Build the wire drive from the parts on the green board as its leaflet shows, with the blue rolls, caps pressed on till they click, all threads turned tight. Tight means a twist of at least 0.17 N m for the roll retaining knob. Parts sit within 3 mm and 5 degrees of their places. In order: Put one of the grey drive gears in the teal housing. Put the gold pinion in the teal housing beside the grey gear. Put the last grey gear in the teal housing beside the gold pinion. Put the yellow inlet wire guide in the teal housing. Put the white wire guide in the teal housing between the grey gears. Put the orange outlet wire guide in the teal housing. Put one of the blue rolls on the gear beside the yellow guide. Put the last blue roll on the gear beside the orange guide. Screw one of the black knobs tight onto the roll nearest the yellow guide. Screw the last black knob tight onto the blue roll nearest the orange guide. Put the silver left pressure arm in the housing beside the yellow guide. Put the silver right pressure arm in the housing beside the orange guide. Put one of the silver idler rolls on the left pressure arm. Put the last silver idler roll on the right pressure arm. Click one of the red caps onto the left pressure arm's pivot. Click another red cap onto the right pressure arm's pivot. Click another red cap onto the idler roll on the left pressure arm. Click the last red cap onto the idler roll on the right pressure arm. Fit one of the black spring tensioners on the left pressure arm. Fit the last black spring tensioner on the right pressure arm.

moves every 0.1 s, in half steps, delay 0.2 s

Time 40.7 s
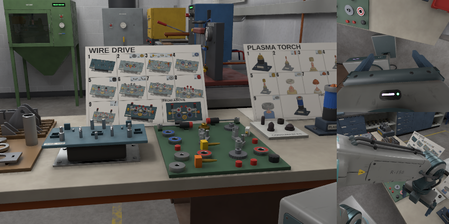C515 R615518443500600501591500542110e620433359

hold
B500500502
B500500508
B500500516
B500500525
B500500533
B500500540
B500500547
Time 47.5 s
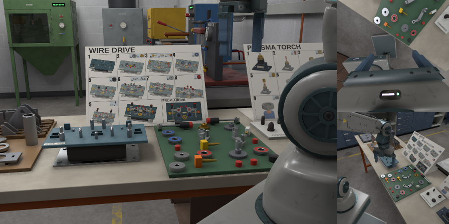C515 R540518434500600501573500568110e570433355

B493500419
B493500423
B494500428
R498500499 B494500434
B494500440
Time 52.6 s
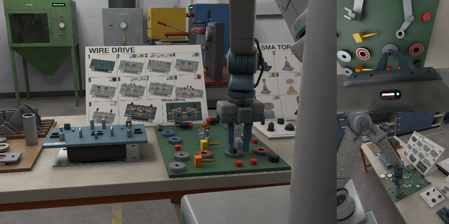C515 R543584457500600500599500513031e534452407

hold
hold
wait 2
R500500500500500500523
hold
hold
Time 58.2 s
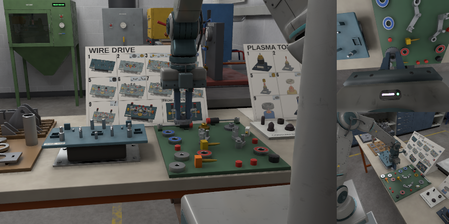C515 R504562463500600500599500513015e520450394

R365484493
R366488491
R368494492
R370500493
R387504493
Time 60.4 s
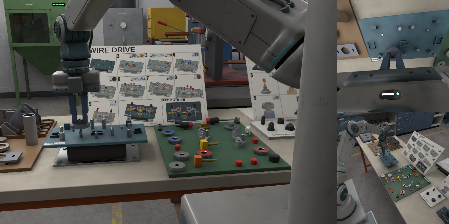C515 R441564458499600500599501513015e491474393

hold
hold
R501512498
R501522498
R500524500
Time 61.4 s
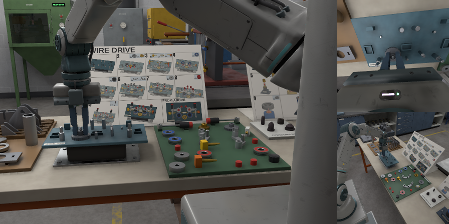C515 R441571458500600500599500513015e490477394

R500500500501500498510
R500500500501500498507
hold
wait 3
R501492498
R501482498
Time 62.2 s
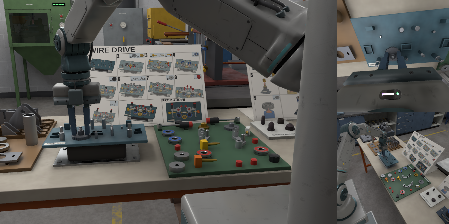C515 R441571458500600500599500513022e489478394

R500472500
R501464503
R510458506
R523456513500500500510
R540460524
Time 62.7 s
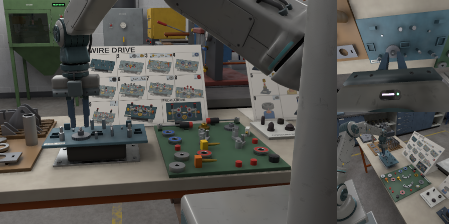C515 R441565459500600500599500513022e491475393

R555470534
R574480548
R591492559
R605502568
R610508570e538494540
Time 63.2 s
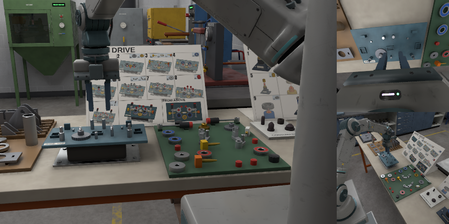C515 R455557467500600500599500513032e497469396

R612512571e537500544
R612518571e538506547
R612522571e540512552
R610526570e541518554
R610528570e542524557
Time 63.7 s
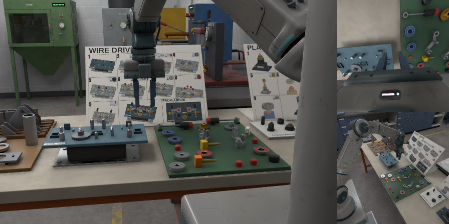C515 R484560486500600500599500513032e508468407

R610530570500500500500e544528558
R606534569e546534558
R600536564e545538556
R584536554
R567532543
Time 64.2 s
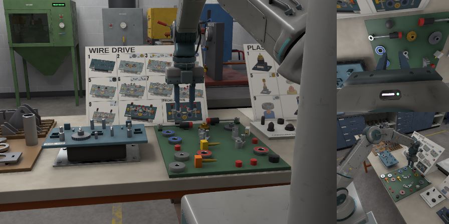C515 R513568505500600500599500513032e519475422

R547526529
R531520520
R515514510
hold
R500502500
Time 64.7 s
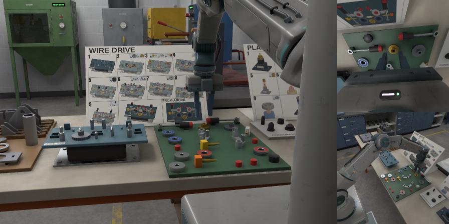C515 R526575513500600500599500513032e528483432

hold
R500502500
hold
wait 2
R499508497
R499518497
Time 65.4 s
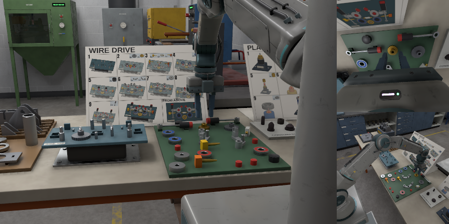C515 R527576514500600500599500513032e528484433

R499528497
R501534498
R501528498
R500518500
R500508500
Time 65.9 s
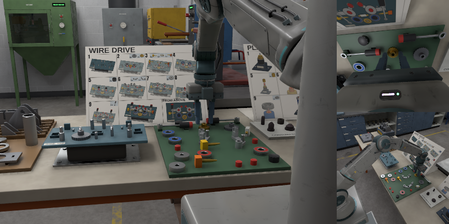C515 R527582513500600500599500513032e527486434

R500504500500500500477
hold
hold
hold
hold
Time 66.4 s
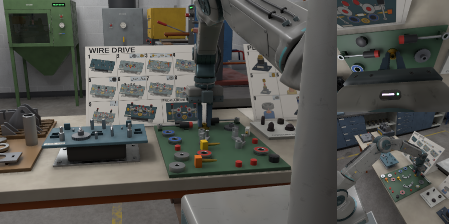C515 R527584513500600500599500513017e527487434

hold
R495486496
R486470491500496500500
R474456479500492500500
R459448467500488500500
R441444454500484500500
R425440443500482500500
R412448434500478500500e461450440
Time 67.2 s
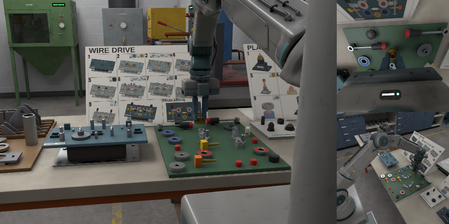C515 R522576509500600500598500518017e525480429

R404458427500474500500e460456437
R399466423498472499500e464462439
R399468423498472499500e468466443
R399472423500474500500e470472445
R399476423500474500500e471478446
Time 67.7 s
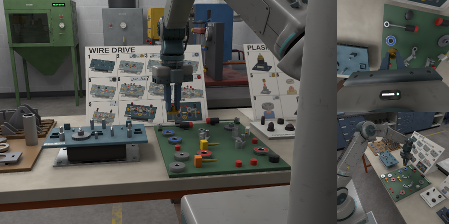C515 R498564492500600501592500539017e516467414

R397480422499472502500e470484450
R396484424499472502500
R402498426500474500500
R411510431500476500500
R425518443500480500500
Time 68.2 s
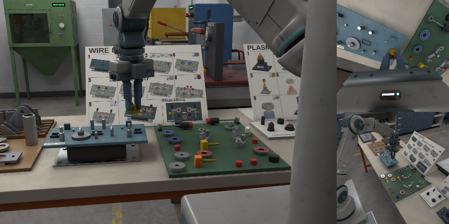C515 R471558471500600501580500560017e508462400

R440520455500484500500
R458522469500490500500
R474520479499494502500
R489514489
R499508497
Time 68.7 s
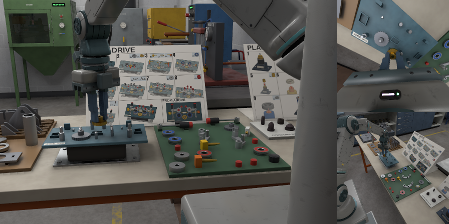C515 R453562458500600501569499572017e501464394

R500504500500500500500
hold
hold
hold
hold
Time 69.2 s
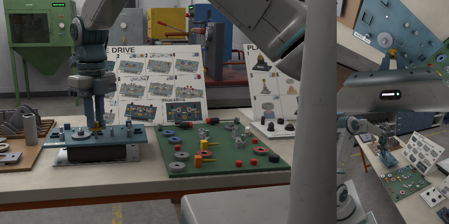C515 R451565456500600500568500574017e500465394

R500502500
R499508502
R500512500
R500514500
R502518501
R502524501
R500522500
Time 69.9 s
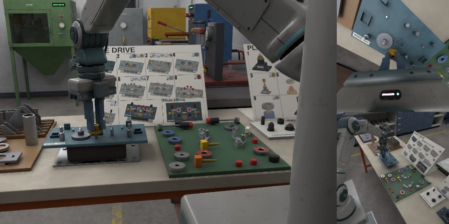C515 R451567456499600500568500574017e499466395

R500512500
hold
hold
R500502500500500500510
R500502500500500500507
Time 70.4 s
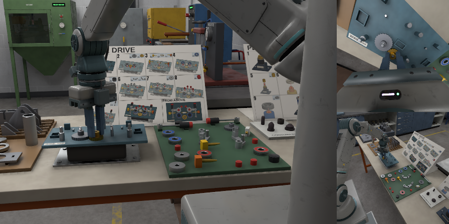C515 R451571456499600500568500574017e498468396

hold
hold
hold
hold
hold
hold
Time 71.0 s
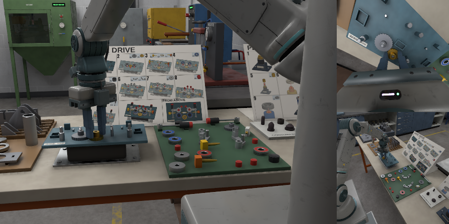C515 R451571456499600500568500574027e498468396

hold
R500490500
R500482500
R502472501
R504466501
R510458506
R520454510500500500506
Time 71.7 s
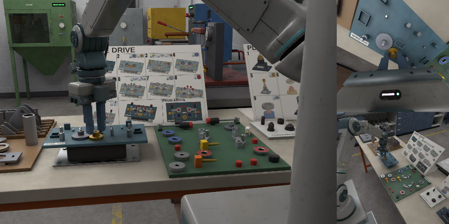C515 R451568456499600500568500574024e499467395

R537460521500502500500
R553470529e522482504
R572480542500504500500
R588488551500506500500
R602498558500506500500
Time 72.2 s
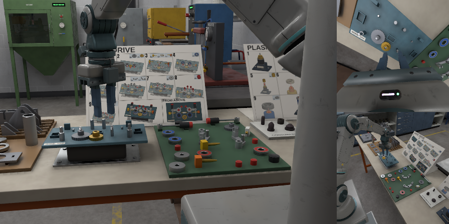C515 R458558460499600501568500573030e505461395

R610506564498506499500
R612510565
R614512565500506500500
R612516565500506500500
R612520565500506500500e534516545
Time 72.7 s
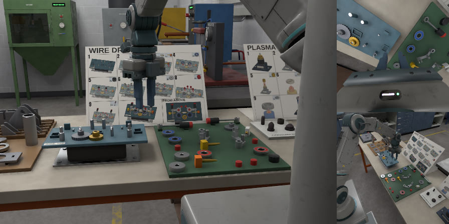C515 R485558476500600500572500570030e515459403

R612524565501506498500
R612526565501506498500
R610526564500506500500
R610528564500506500500
R607530562502506501500
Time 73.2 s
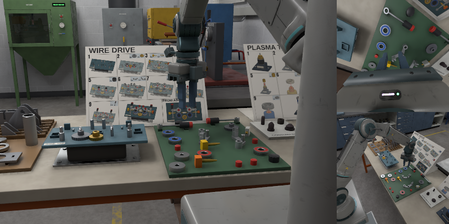C515 R512562491500600500575500566030e525463416

R600532558
R586532548500504500500
R569530539500504500500
R547526529
R531520519
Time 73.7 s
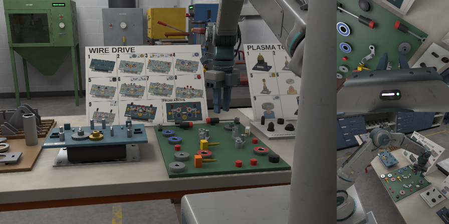C515 R542571508500600500578501562030e538473430

R516512508
R506506502501502498500
R500504500
hold
hold
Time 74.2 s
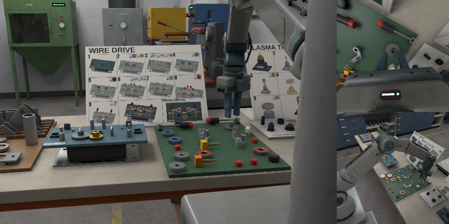C515 R549576513500600500579500561030e542478434

hold
hold
R500508500
R502518501
R502530501e495516509
R500534500e493518508
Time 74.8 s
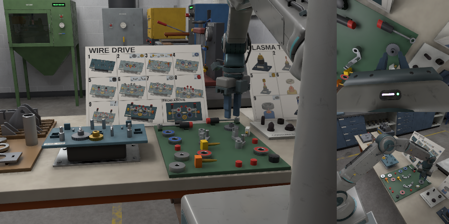C515 R549577513500600500579500561030e542479434

R498528499e495514507
R500518500e500510504
R500508500e501504503
R500504500500500500478e500502500
R500500500
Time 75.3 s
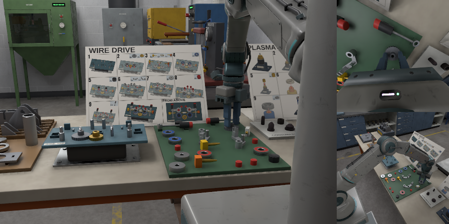C515 R549584513500600500579500561030e541483436

hold
hold
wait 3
R491488495
R479474488
R462464477
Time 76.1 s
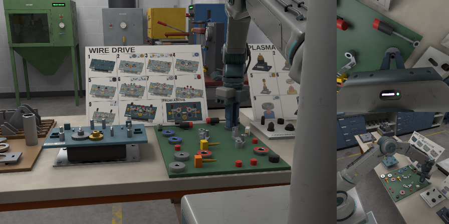C515 R549584513500600500579500561015e541483437

R445460466
R425454456
R411450448
R398454442
R393462438e448460441
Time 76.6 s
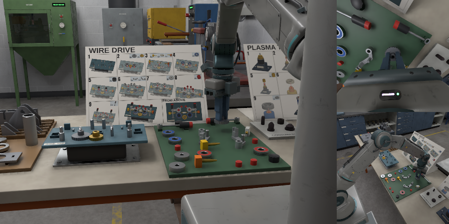C515 R538575506500600500579500561015e535474429

R392466435e448466441
R390466434e451470443
R390468436
R390472436
R390478434
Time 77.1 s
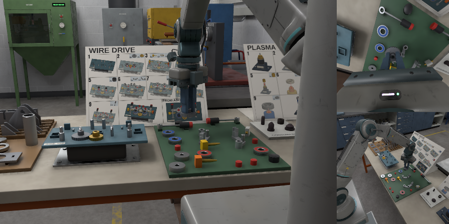C515 R509565490500600500579500561015e522463414

R388482434
R388490435
R391498437
R406502444e458510465
R423504455
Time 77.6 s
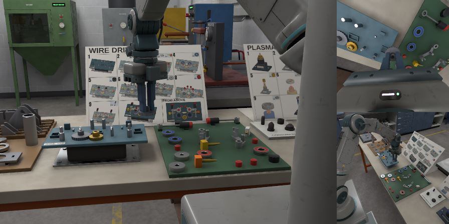C515 R483560474500600500580500561015e512460401

R444504468
R464504477
R481504488
R493506495
hold
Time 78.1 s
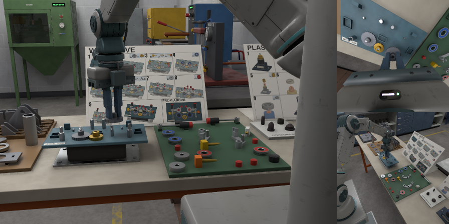C515 R461561461500600500579500561015e504462395

hold
hold
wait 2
R502502501
R501508503
R499512502
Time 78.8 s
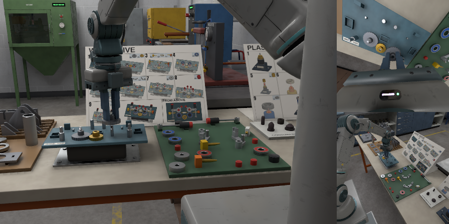C515 R461562461500600500579500561015e503463395

R500512500
R500516500
R502518501
R502512501
hold
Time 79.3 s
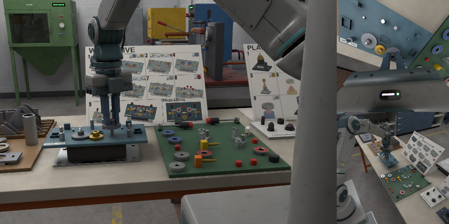C515 R460565461500600500579500561015e502464396

hold
R500500500
R500502500
R500512500
R500522500
R500522500
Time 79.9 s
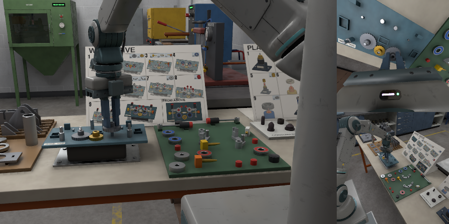C515 R460567461500600500579500561015e502465397

R500514500
hold
hold
hold
R500500500502500501510
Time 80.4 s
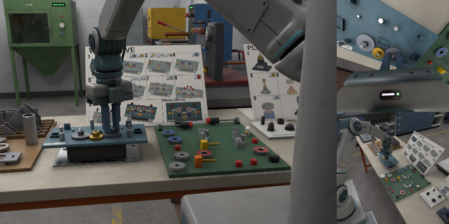C515 R460571461500600500579500561015e501467398

R500500500502500501507
hold
hold
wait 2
R502492501
R502484501
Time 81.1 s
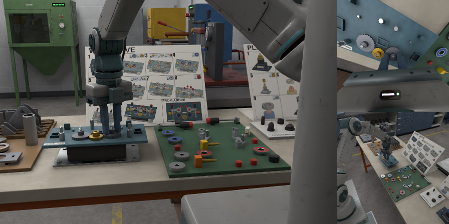C515 R460571461500600501579500561022e501467397

R502474501
R503468499500498500500
R506460500498496499500
R515456501498492499500
R531460503500484500500
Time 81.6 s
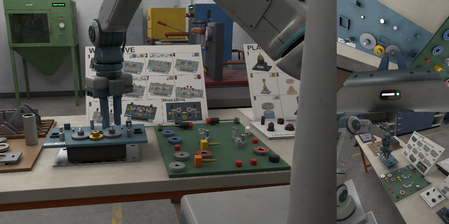C515 R461565461500600500579500562022e502464396

R548470503500474500507
R568482507500464500500
R586494511500454500500e545470505
R602506513500446500500
R611518513500442500500
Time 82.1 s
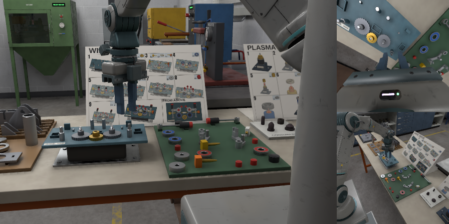C515 R473558462500600500563500578029e511457396

R617528513498438499500
R615534514498438499500
R609542512500442500500
R601546511500446500500
R586544510500454500500
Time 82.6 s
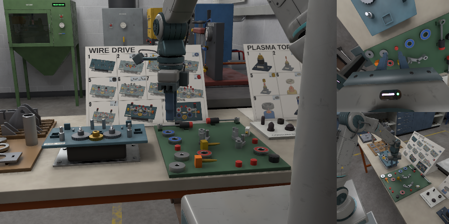C515 R502564466500600500514500599029e526451401

R567538509500464500500
R547530505500474500500
R531524503500482500500
R515516501
R506508502
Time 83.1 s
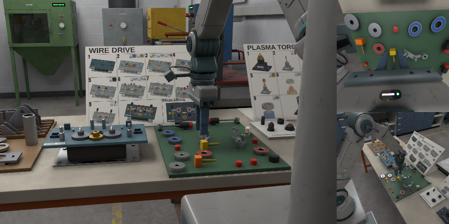C515 R520574468500600500481500598029e536452409

R500504500
hold
hold
hold
R500508500500498500500
R501518498
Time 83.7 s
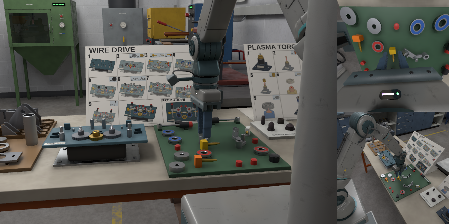C515 R522576468500600500478500597029e537453410

R501528498
R500532500e488516515
R500526500
R500518500
hold
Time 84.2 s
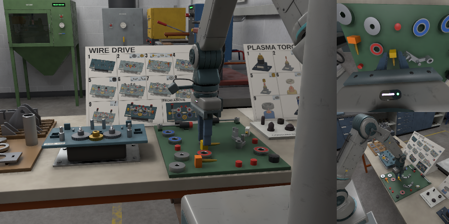C515 R522582468500600500477500597029e536456413

R500504500500500500481
hold
R500500500
hold
hold
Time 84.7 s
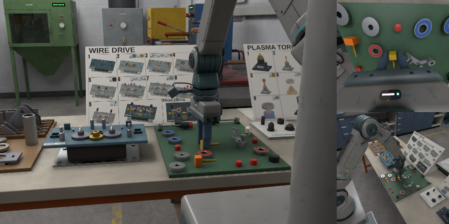C515 R522584468500600500477500597029e535457414

hold
hold
hold
R490486498
R477472498
R458460497
